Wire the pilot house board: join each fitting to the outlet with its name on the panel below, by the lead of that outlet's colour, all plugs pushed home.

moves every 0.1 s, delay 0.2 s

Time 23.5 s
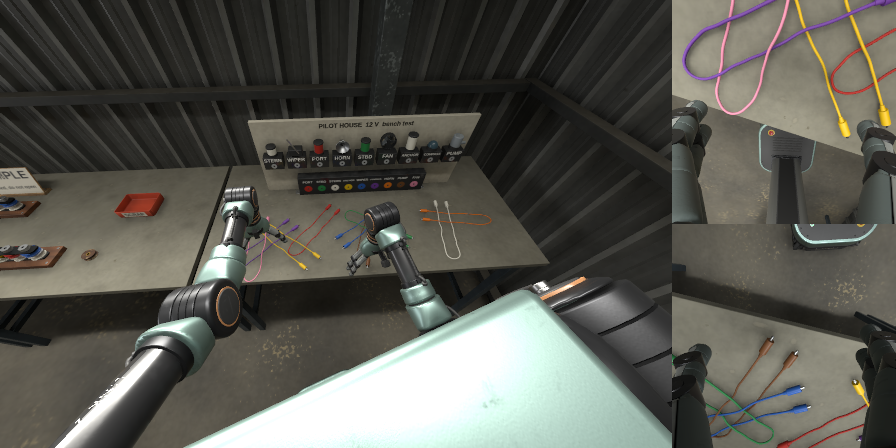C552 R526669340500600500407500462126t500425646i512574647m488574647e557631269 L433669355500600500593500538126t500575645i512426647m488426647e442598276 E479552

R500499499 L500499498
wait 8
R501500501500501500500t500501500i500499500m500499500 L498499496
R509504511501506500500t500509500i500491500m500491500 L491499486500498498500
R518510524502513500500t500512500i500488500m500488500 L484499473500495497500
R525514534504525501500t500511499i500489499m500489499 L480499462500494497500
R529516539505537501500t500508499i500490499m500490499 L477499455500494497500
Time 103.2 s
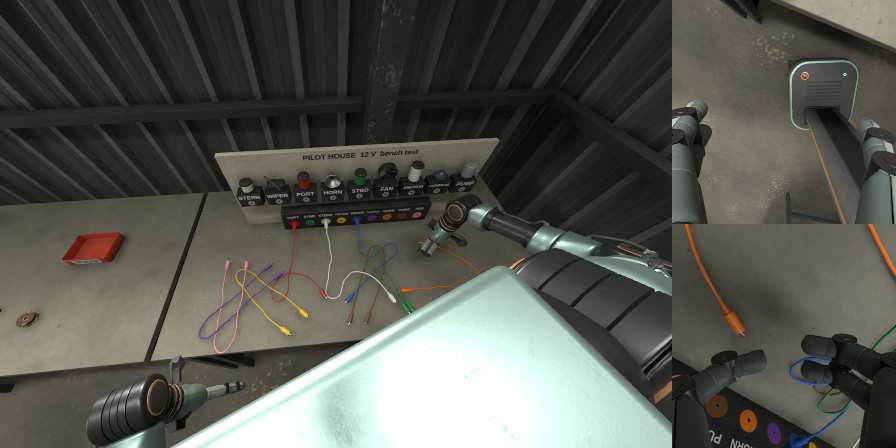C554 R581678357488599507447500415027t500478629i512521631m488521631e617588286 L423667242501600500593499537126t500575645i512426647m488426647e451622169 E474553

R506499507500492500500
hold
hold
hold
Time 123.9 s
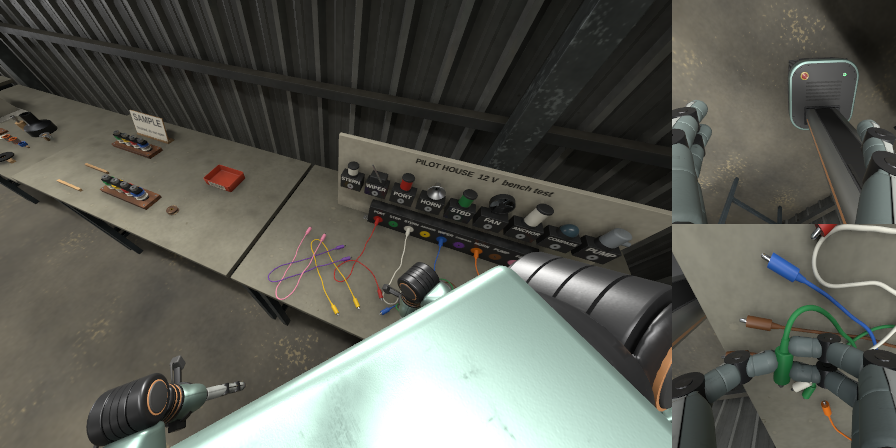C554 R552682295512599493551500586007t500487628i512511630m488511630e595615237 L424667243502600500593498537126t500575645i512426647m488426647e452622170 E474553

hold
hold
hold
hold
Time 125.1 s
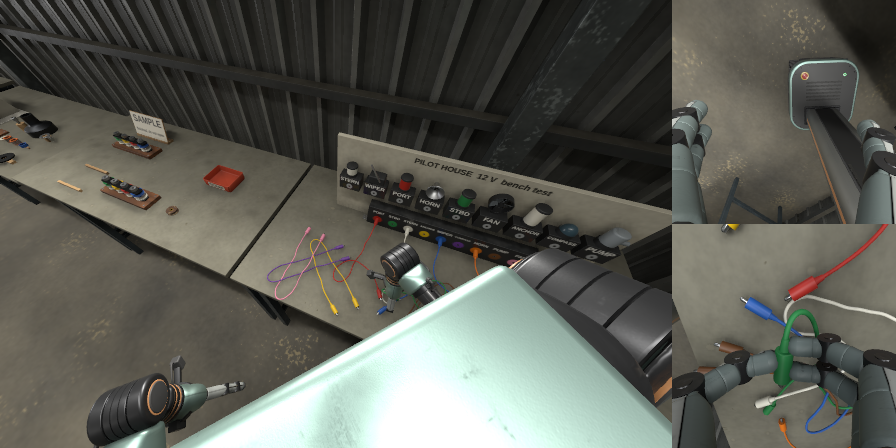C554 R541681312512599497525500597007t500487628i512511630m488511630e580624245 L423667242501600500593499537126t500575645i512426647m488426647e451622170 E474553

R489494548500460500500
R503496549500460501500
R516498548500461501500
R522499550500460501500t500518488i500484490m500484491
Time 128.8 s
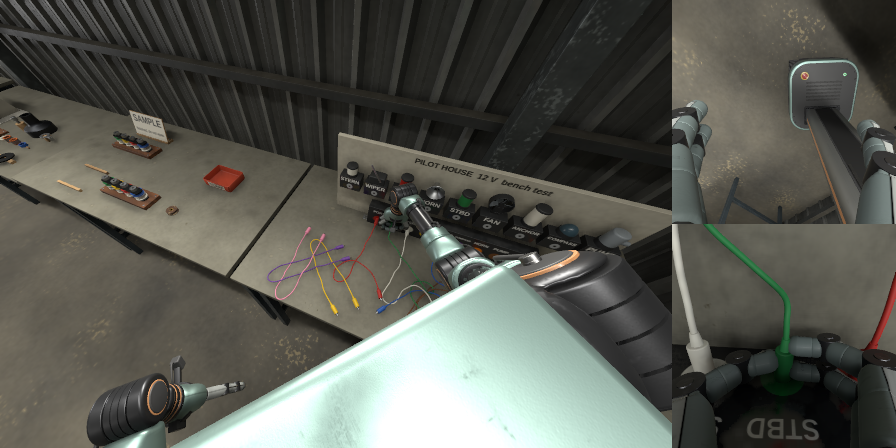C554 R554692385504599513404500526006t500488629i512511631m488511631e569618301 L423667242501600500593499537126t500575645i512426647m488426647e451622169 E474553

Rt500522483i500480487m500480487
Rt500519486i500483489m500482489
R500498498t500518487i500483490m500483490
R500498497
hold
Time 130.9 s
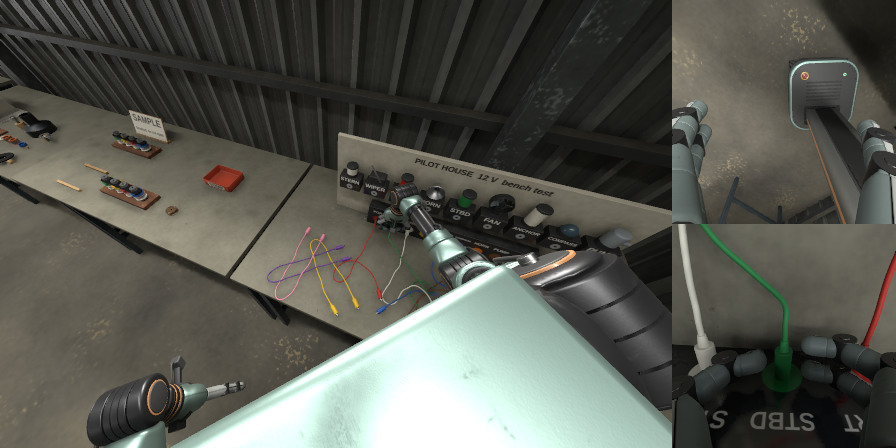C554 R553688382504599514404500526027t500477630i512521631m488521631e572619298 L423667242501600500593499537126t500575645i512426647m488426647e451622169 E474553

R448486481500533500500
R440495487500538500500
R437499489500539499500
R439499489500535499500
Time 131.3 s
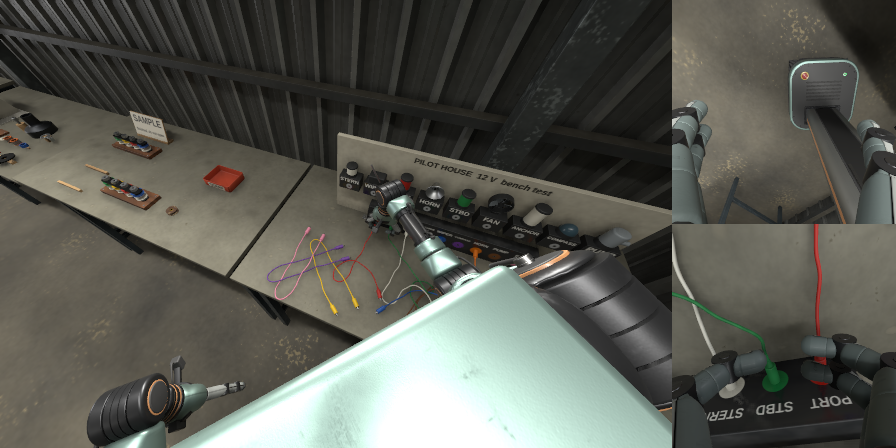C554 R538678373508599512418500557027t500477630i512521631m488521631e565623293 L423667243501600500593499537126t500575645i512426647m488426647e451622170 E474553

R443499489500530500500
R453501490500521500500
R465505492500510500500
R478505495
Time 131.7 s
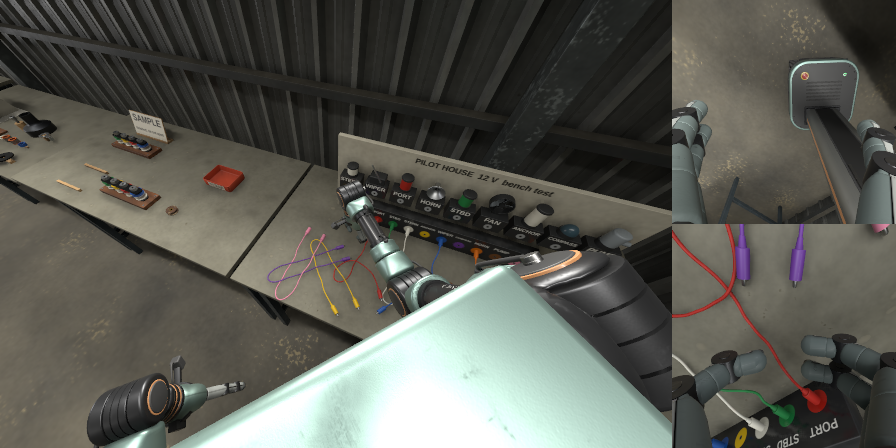C554 R513678368514599506456500590027t500477630i512521631m488521631e540624292 L423667242501600500593499537126t500575645i512426647m488426647e452622169 E474553

R490502498
hold
hold
hold
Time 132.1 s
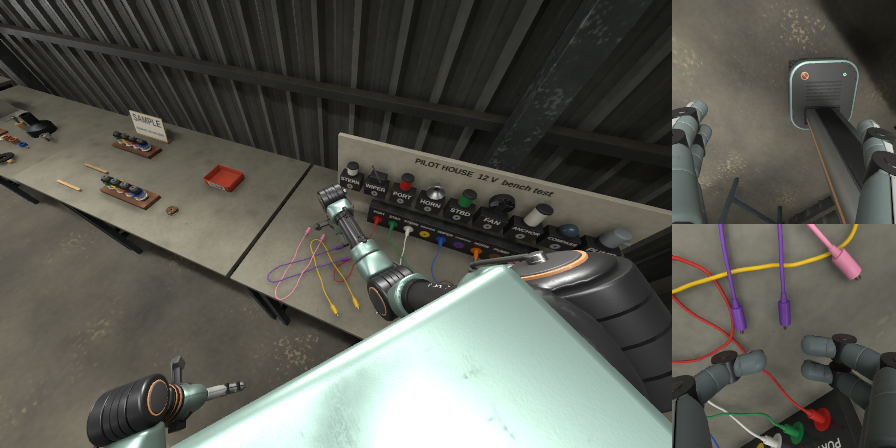C554 R502680366515599505465500594027t500477630i512521631m488521631e531623292 L423667242501600500593499537126t500575645i512426647m488426647e452622169 E474553

hold
R501500499
R502500500
hold
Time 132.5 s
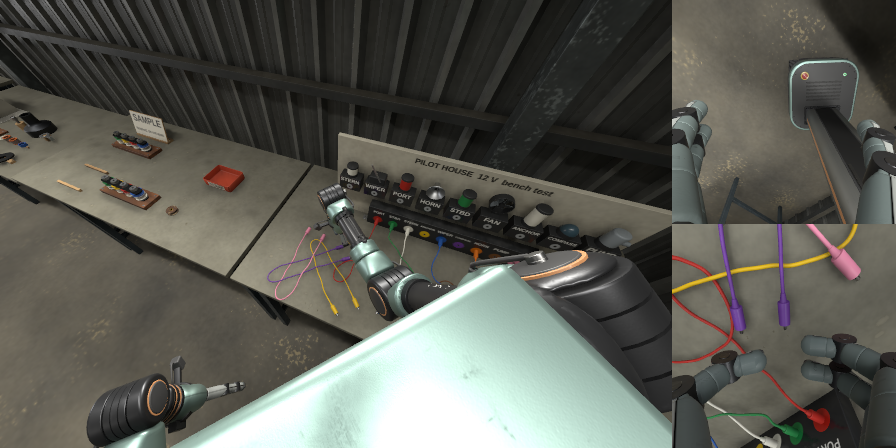C554 R502680366514599505465500593027t500477630i512521631m488521631e531623292 L423667242501600500593499537126t500575645i512426647m488426647e451622169 E474553

hold
hold
R498510498500500502500
R495522497499500503500
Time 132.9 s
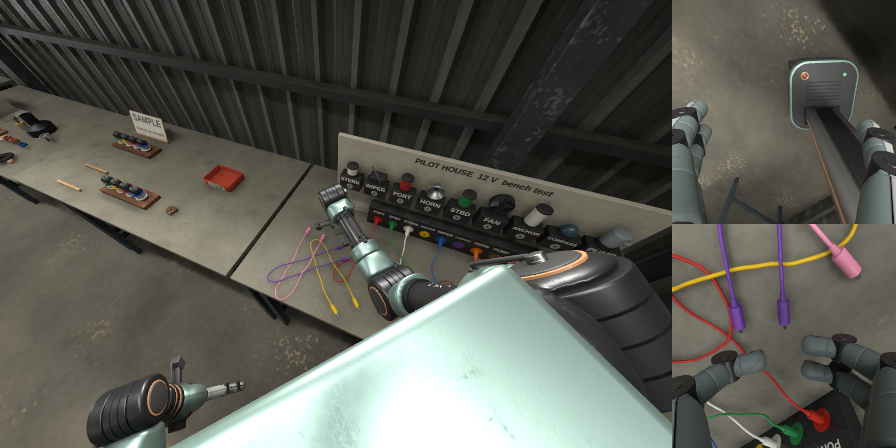C554 R503680366514599505464500593027t500477630i512521631m488521631e531623292 L423667242501600500593499537126t500575645i512426647m488426647e451622169 E474553

R494531497499500504500
R494533498499500505500
R497530499
R499523499
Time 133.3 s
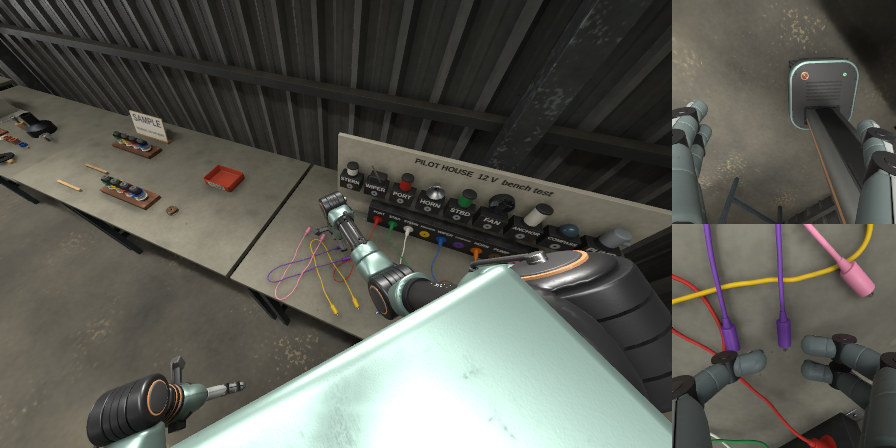C554 R500691365510599504464500593027t500477630i512521631m488521631e531623293 L423667242501600500593499537126t500575645i512426647m488426647e451622169 E474553

R500513499
R500507499t500504500i500496500m500495500
R500502499t500505500i500495500
Ri500495500m500495500
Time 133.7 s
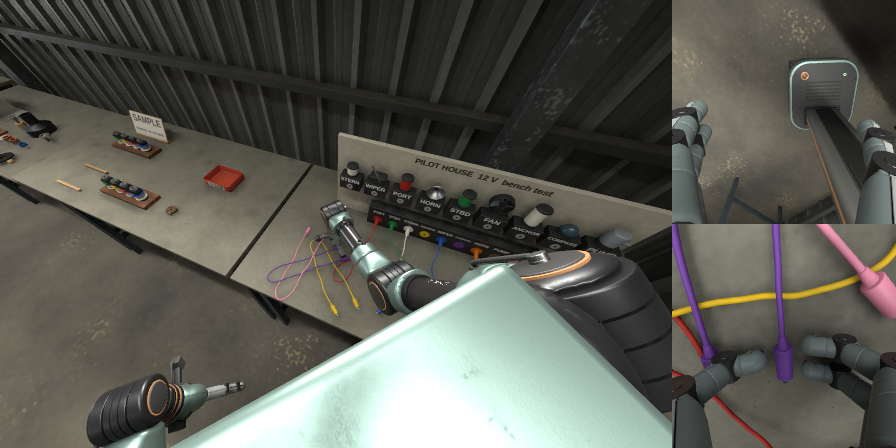C554 R500699365508600503465500594026t500478630i512521631m488521631e531622294 L423667242501600500593499537126t500575645i512426647m488426647e451622169 E474553

Rt500503500i500495500m500495500
Rt500503500i500495500m500495500
Rt500503500i500495500m500495500
Rt500504500i500495500m500494500
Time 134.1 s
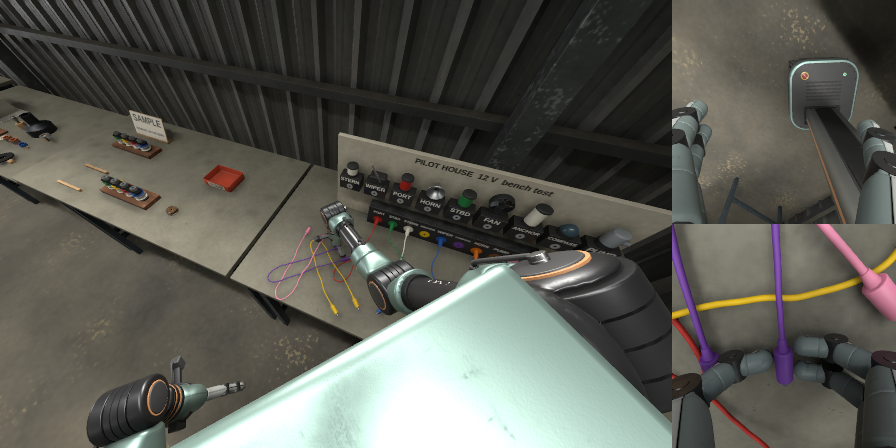C554 R500700365508600503465500593015t500483630i512515631m488515631e531621295 L423667242501600500593499537126t500575645i512426647m488426647e451622169 E474553

Rt500499500i500495500m500500499
Rt500509494i500493496m500492495
Rt500518487i500487491m500485490
R501499500t500521484i500485489m500483489
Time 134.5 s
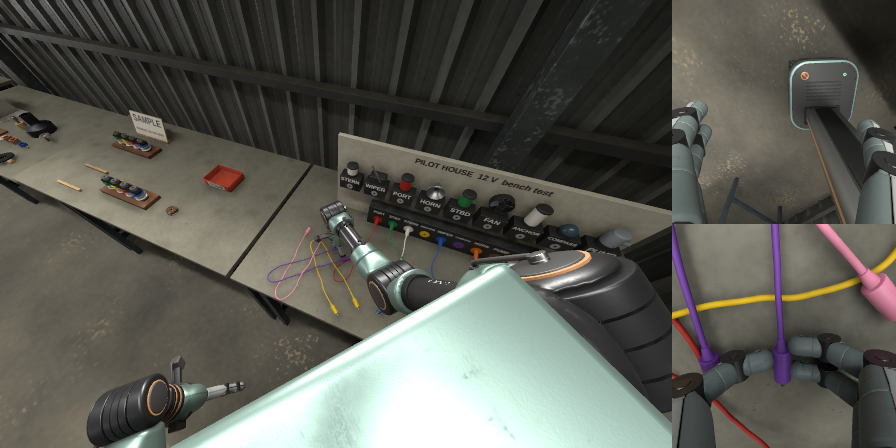C554 R500700365508600503464500593011t500483630i512511631m488512631e531622295 L423667242501600500593499537126t500575645i512426647m488426647e451622169 E474553

R501495500t500518488i500486491m500485491
R501491500
R500485499i500485491m500484491
R500479499t500518488m500483491
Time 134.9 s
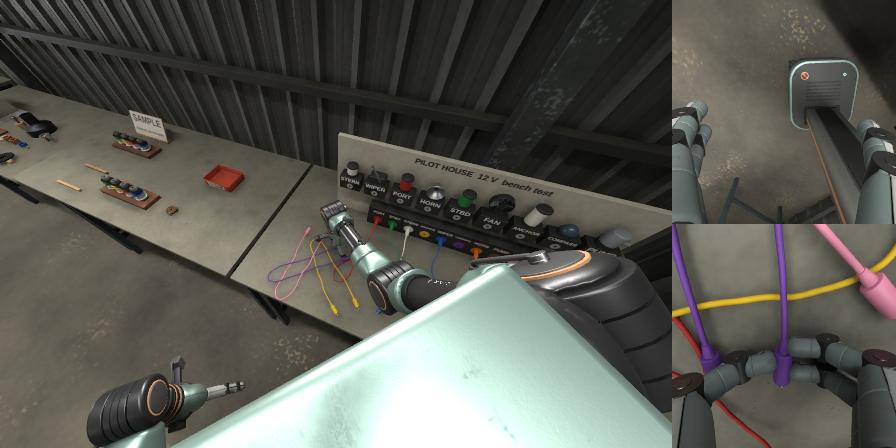C554 R500699365508600503464500593007t500487628i512510630m488510630e531622294 L423667242501600500593499537126t500575645i512426647m488426647e451622169 E474553

R500471499t500519487i500484490
R503465497500499500500m500483490
R515464488500493500500t500520486i500483489m500482489
R529468476500487499500t500521485i500482488m500481488
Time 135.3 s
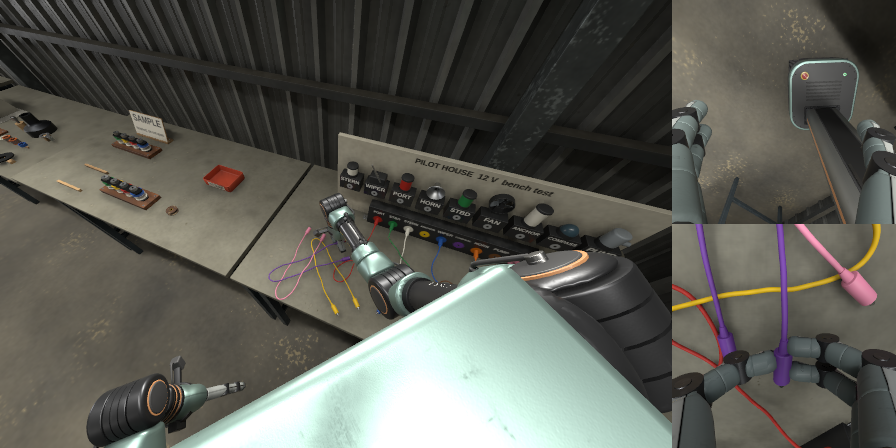C554 R500689365508600504464499593006t500487628i512510630m488510630e531623293 L423667242501600500593499537126t500575645i512426647m488426647e451622169 E474553

R542480466500481499500t500523483i500480487m500479487
R548492461500477500500t500523482m500479486
R552498459500474499500i500479486m500478486
R550500460500472499500t500523482
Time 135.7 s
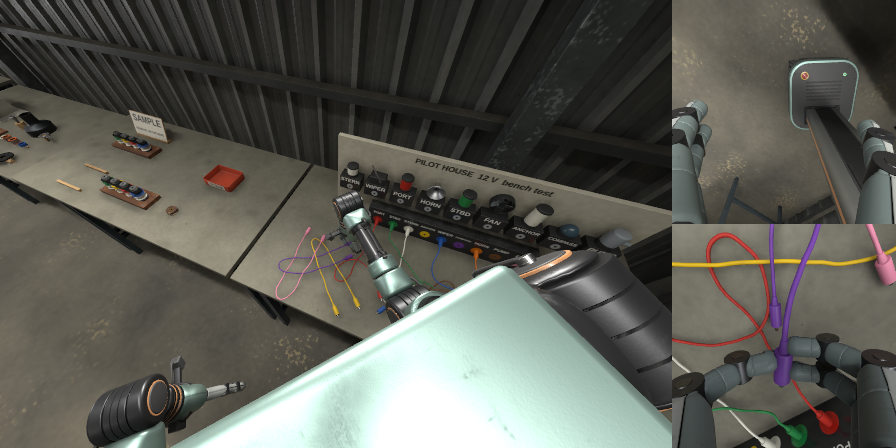C554 R513678354507600506445499584006t500487628i512510630m488510630e541628283 L423667242502600500593499537126t500575645i512426647m488426647e452622169 E474553

R550501460500471499500
R549501460500471499500
R549500460500472499500
R549500461500473500500
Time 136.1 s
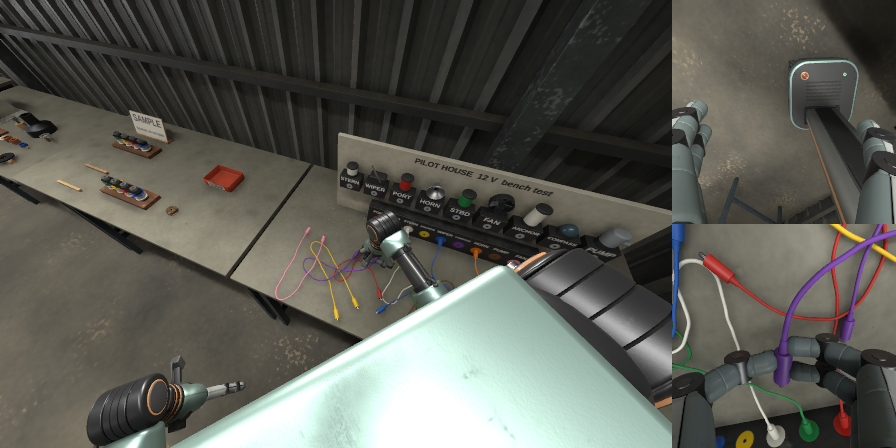C554 R534678338505599509416499554006t500487629i512509630m488510630e568629266 L423667242501600500593499537126t500575645i512426647m488426647e451622169 E474553

R545501464500477500500
R540502467500481500500
R535502471500485500500
R530503475500488500500
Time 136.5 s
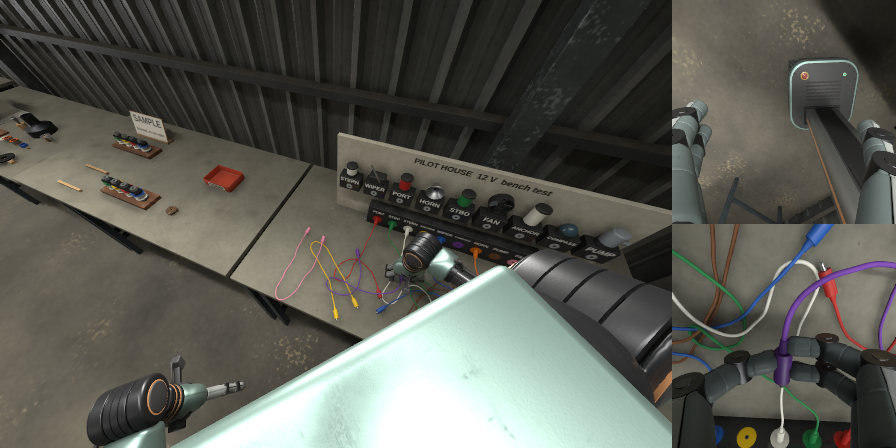C554 R554679323502599512402500520006t500487629i512509630m488510630e603611260 L423667243501600500593499537126t500575645i512426647m488426647e450622170 E474553

R522502481500492500500
R515501486500495500500
R508500493
hold
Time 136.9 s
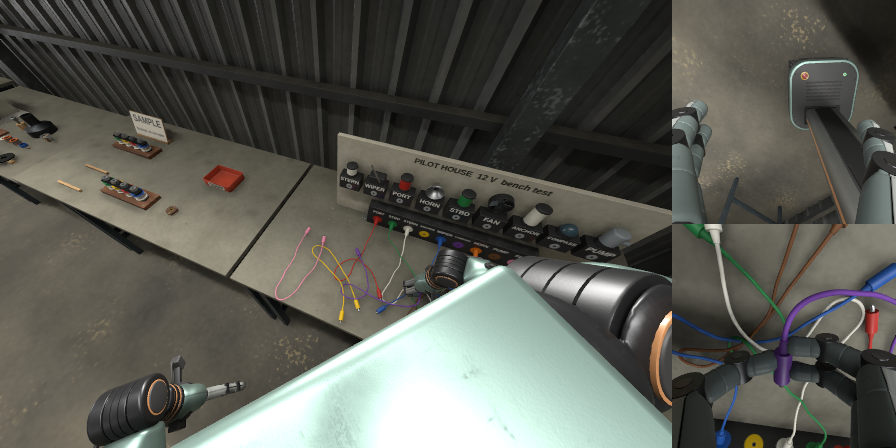C554 R565680313500599512400499504006t500487629i512509630m488510630e623584268 L423667242501600500593499537126t500575645i512426647m488426647e451622169 E474553

hold
hold
hold
R499499500
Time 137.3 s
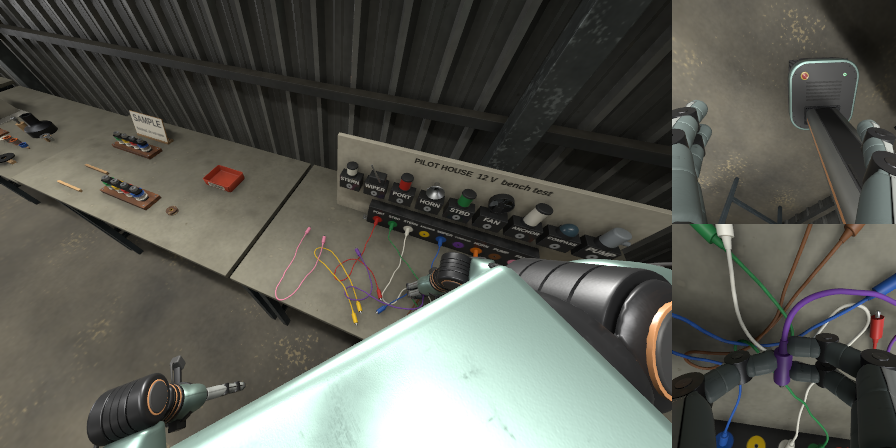C554 R567680312500599512400499503006t500487629i512509630m488510630e624578272 L423667242501600500593499537126t500575645i512426647m488426647e451622169 E474553

R498499500
hold
hold
hold
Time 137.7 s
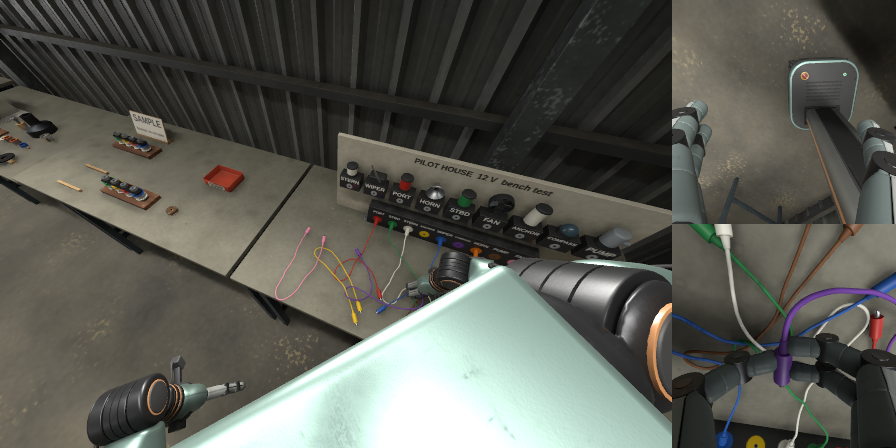C554 R567680312500599512400499503006t500487629i512509630m488510630e624579271 L423667242501600500593499537126t500575645i512426647m488426647e451622169 E474553

B500500495
B500500481
B499500463
B499499448
B499499442
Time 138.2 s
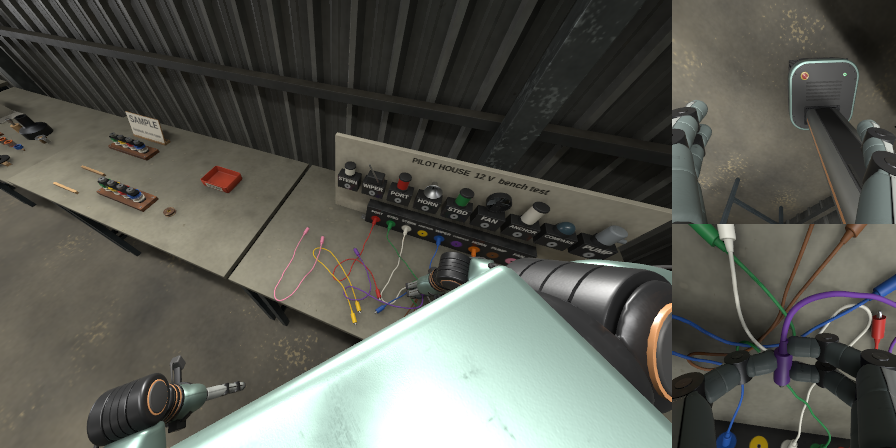C554 R567680312500599512400500503006t500487629i512509630m488510630e624579271 L423667242501600500593499537126t500575645i512426647m488426647e451622169 E474553

B499500442
B499500453
B500500467
B500500486
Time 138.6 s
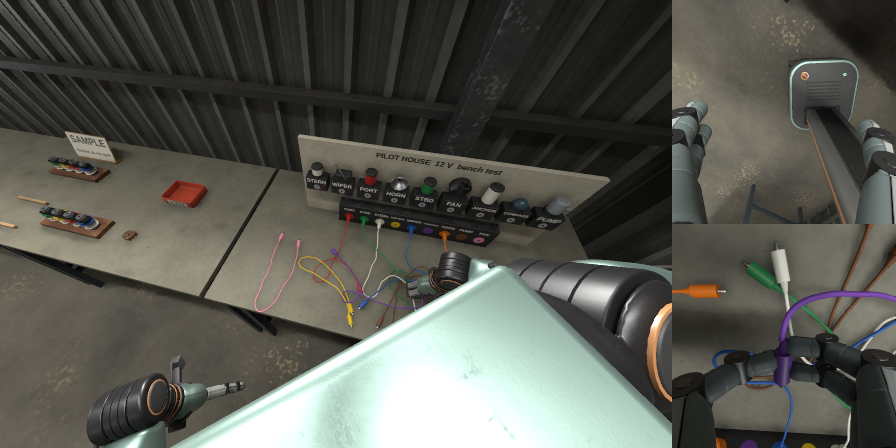C554 R566680312500599512400499503006t500487629i512509630m488510630e624579271 L423667242501600500593499537126t500575645i512426647m488426647e450622169 E474553

hold
hold
hold
hold
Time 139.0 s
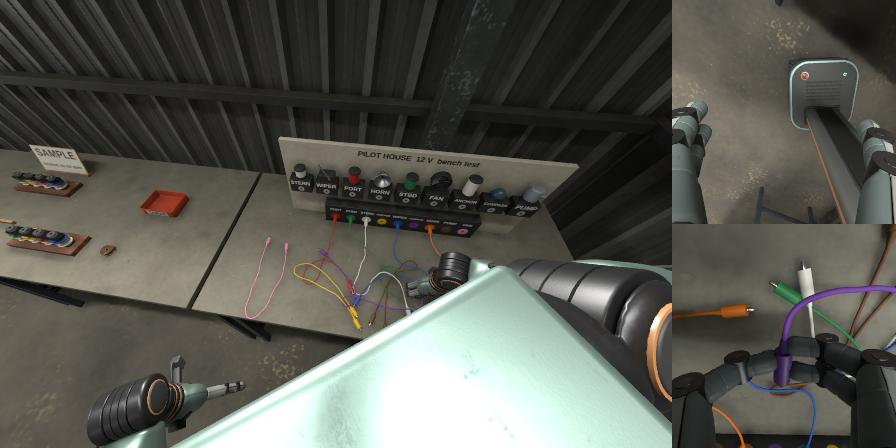C554 R567680312500599512400499503006t500487629i512509631m488510630e624579271 L423667242501600500593499537126t500575645i512426647m488426647e451622170 E474553

hold
R502497515
R505495532
R508495549
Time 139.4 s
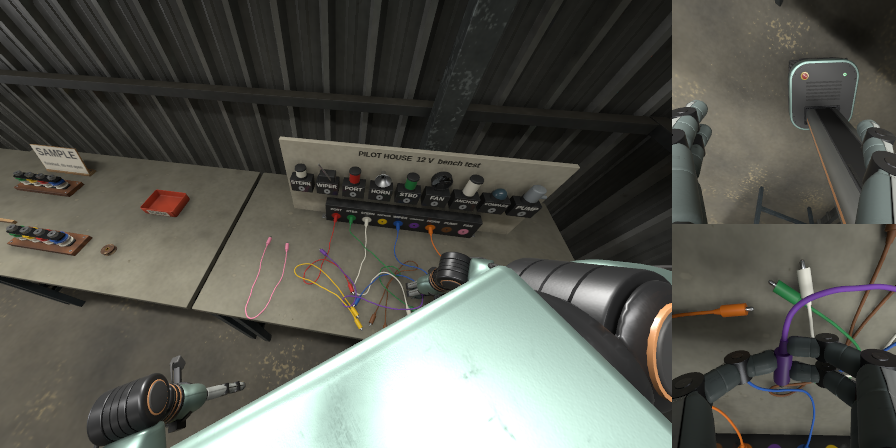C554 R567680312500599512400500503006t500487629i512509631m488510630e624579271 L423667242501600500593499537126t500575645i512426647m488426647e451622170 E474553

R509496558
R510497561500501500500
R510498563
R510501562
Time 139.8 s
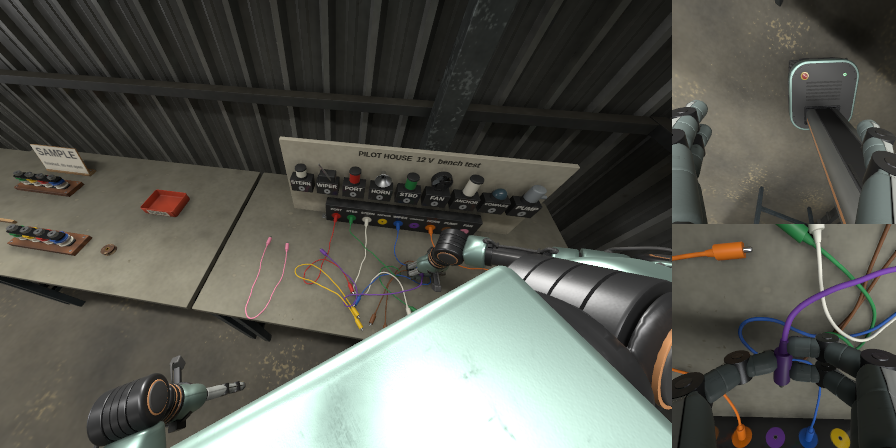C554 R570679331500599512400500503006t500487629i512509631m488510630e622581279 L423667242501600500593499537126t500575645i512426647m488426647e451622169 E474553

R509505560500500499500
R508516553
R507527545
R505529532
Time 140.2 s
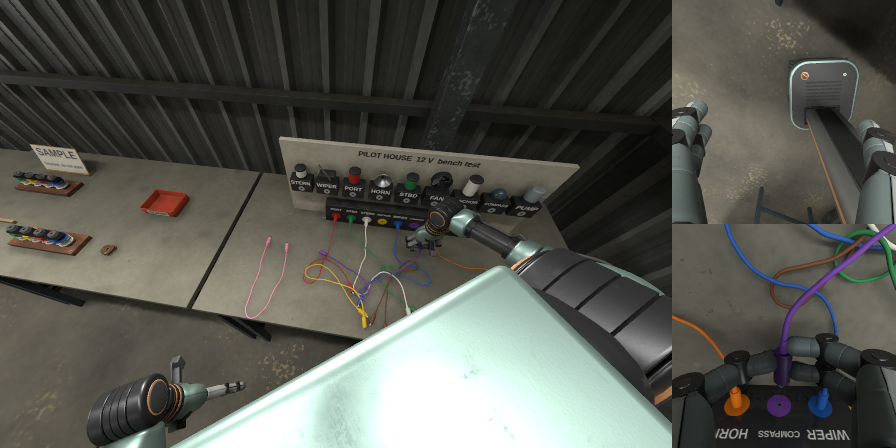C554 R574680358500599511400499504006t500487629i512509631m488510630e609600284 L423667242501600500593499537126t500575645i512426647m488426647e451622170 E474553

R503523520
R502513508
hold
hold
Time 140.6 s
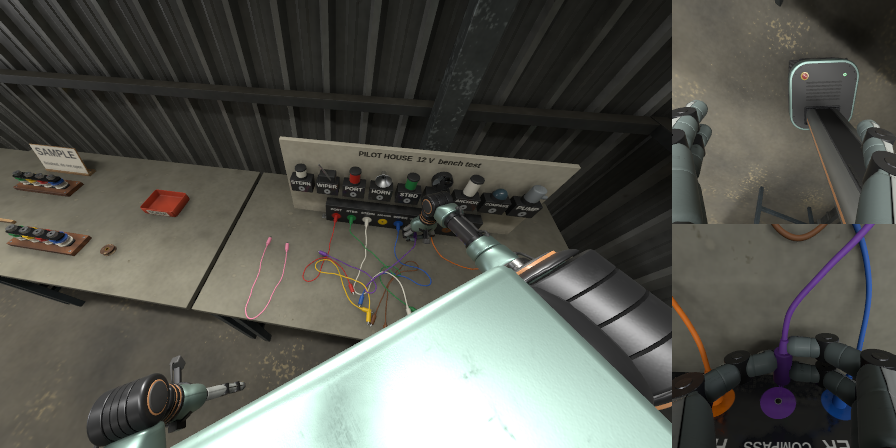C554 R576691372500599510400500504006t500487629i512509631m488510630e592612291 L423667242501600500593499537126t500575645i512426647m488426647e451622169 E474553

R501499499
hold
hold
R501497505499500500500
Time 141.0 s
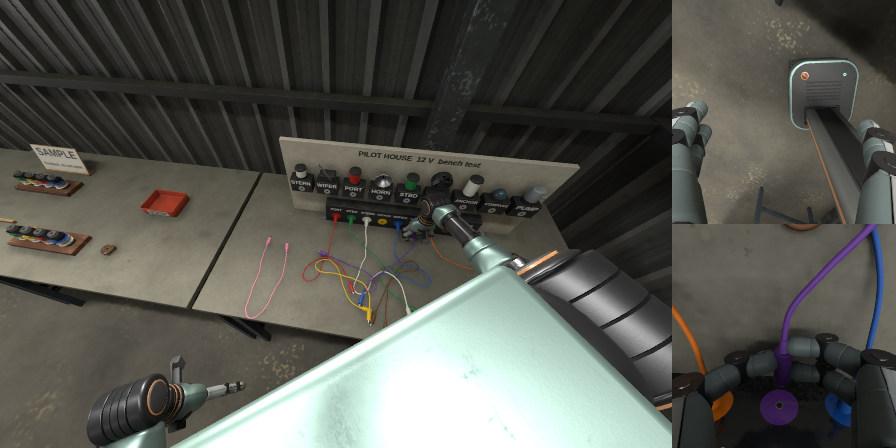C554 R576692373501599511400500504006t500487629i512509631m488510630e591613292 L423667242501600500593499537126t500575645i512426647m488426647e451622169 E474553

R502496511497500501500
R502497512
R501499510
R501499508
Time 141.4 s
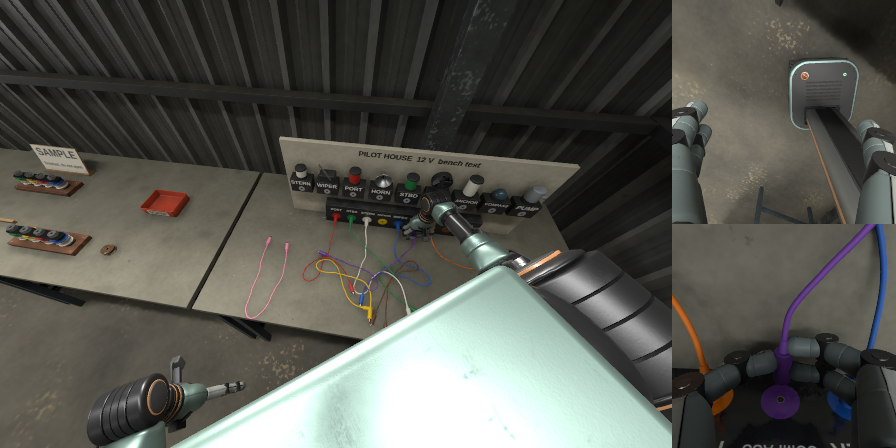C554 R577692376500600509400500504006t500487629i512509631m488510630e589612295 L423667242501600500593499537126t500575645i512426647m488426647e451622169 E474553

R501498507
R501497507502500499500
R501497507503500499500
R501496509504500500500
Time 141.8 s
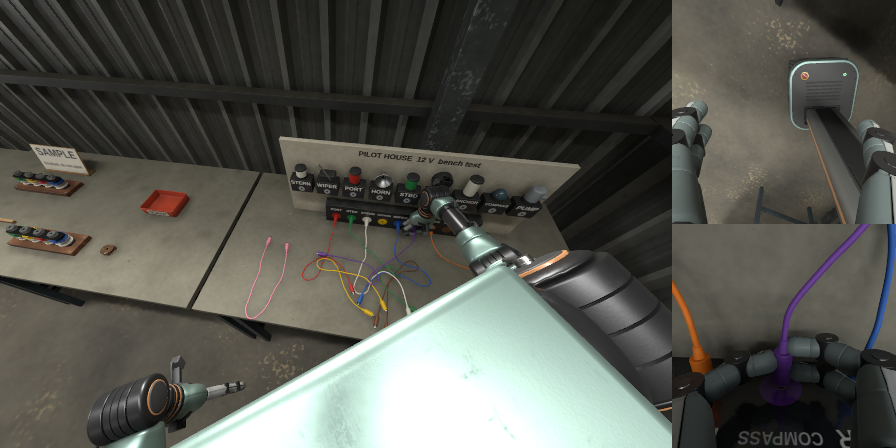C554 R577692380500600508400500505006t500487629i512509631m488510630e586612299 L423667242501600500593499537126t500575645i512426647m488426647e451622169 E474553

R502496510504499500500
R502496511
R502496511t500524481
R501495509
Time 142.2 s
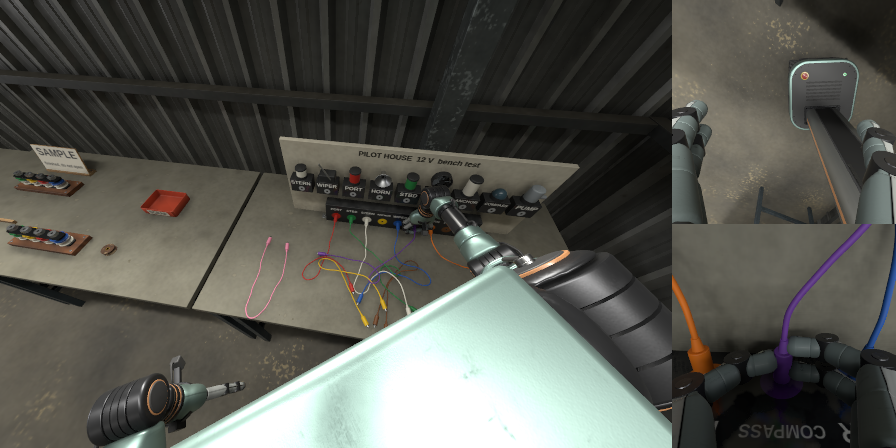C554 R578692383500599512400500504006t500487629i512509630m488510631e585612300 L423667243501600500593499537126t500575645i512426647m488426647e451622170 E474553

hold
R500496505502500500500
R500497502
R499497499
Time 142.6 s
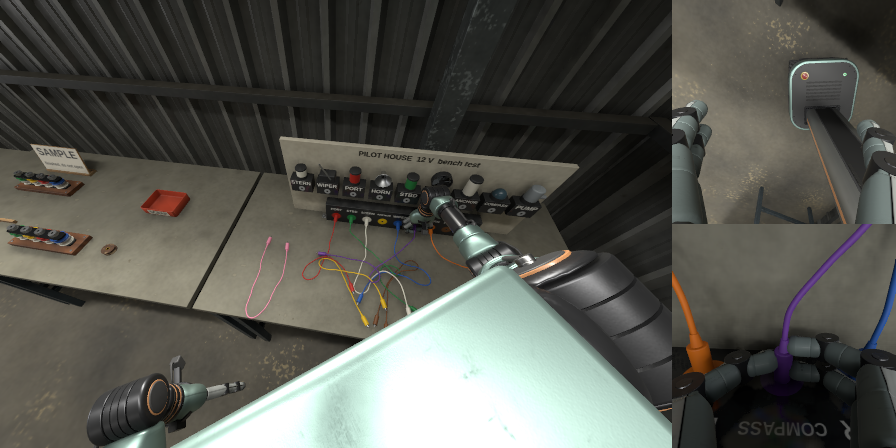C554 R578692383500599512400500504006t500487629i512510631m488510631e585612301 L423667243501600500593499537126t500575645i512426647m488426647e451622170 E474553

R499498498
R499498498
hold
hold
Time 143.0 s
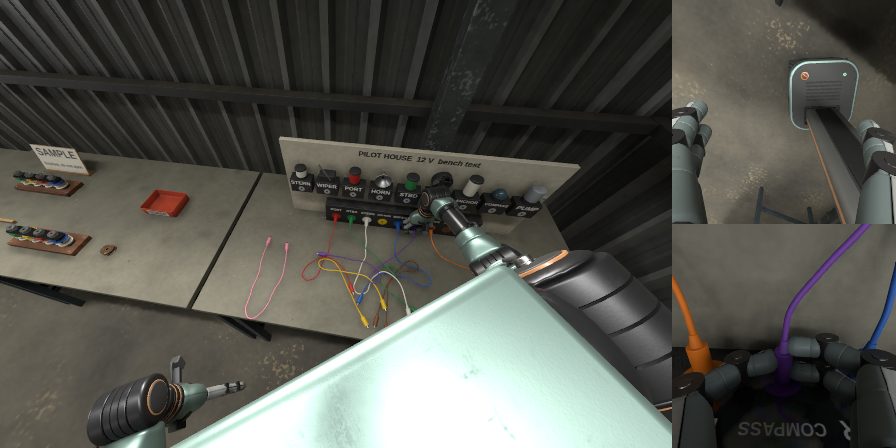C554 R577692382500599513400500504006t500487629i512510631m488510631e586612298 L423667242501600500593499537126t500575645i512426647m488426647e451622169 E474553

Rt500522483i500481487m500480487
Rt500511492i500492494m500491494
Rt500497499i500506499m500505499
Rt500491502i500511500m500511500
Rt500490502i500512500m500511500
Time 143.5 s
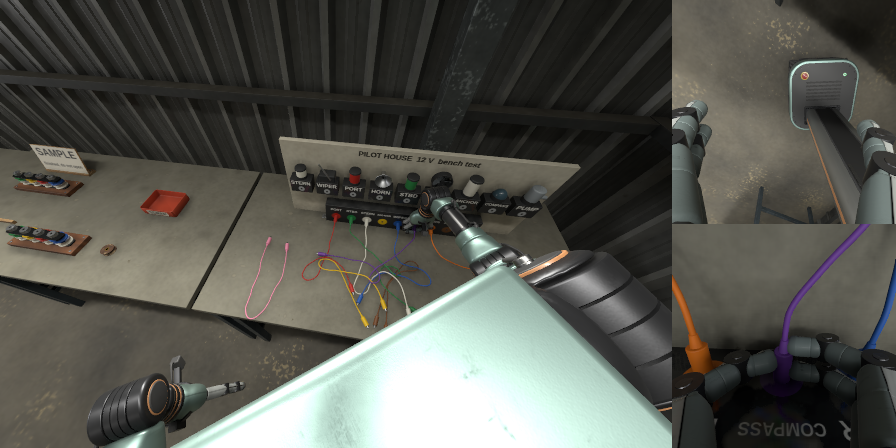C554 R577692382500599513400500504007t500487629i512510631m488511631e586612298 L423667242501600500593499537126t500575645i512426647m488426647e451622169 E474553

Rt500492500i500508500
Rt500498499i500503500m500503500
hold
R500492494i500499500m500499500
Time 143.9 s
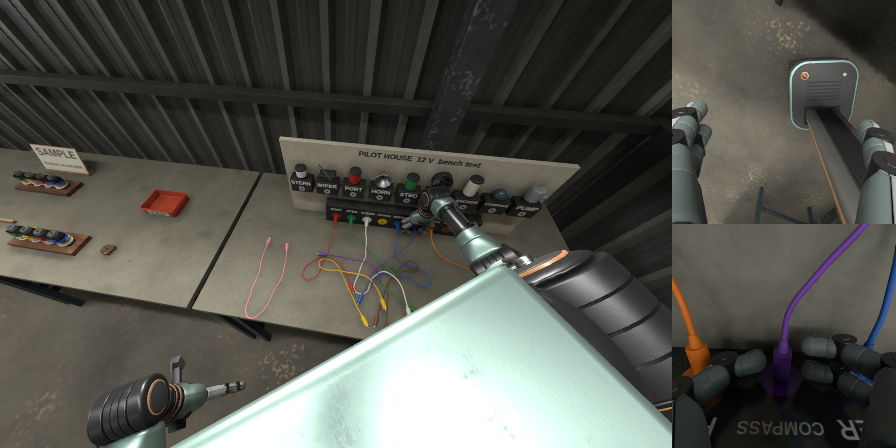C554 R577691382500599513400500504028t500477630i512522630m488522631e586612298 L423667242501600500593499537126t500575645i512426647m488426647e451622169 E474553

R499480487
R490471480500501500500
R477468475
R460475479500502500500
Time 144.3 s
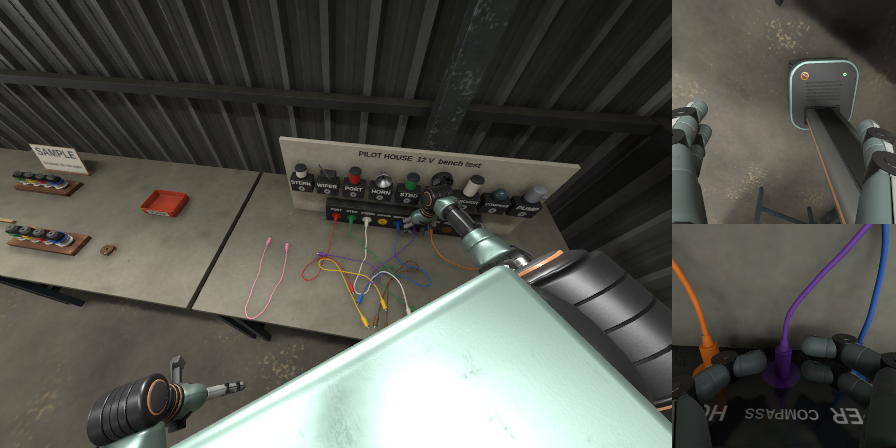C554 R577686379501599513400500504027t500478629i512521630m488521631e590611295 L423667242501600500593499537126t500575645i512426647m488426647e451622169 E474553

R445487490500502500500
R434495499500503500500
R432498502500503500500
R433499502500503500500
